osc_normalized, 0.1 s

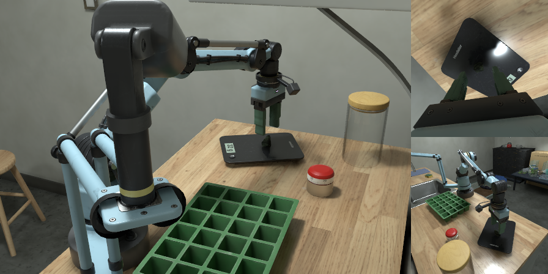R 485 268 79, 0 0 -100, -88 -48 0, 58. Camera -48 -764 591, 29 86 -43, 94 -33 -3

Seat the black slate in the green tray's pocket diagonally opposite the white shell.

[0.003, -0.001, -0.081, 0.000, 0.000, 0.010, -0.23]
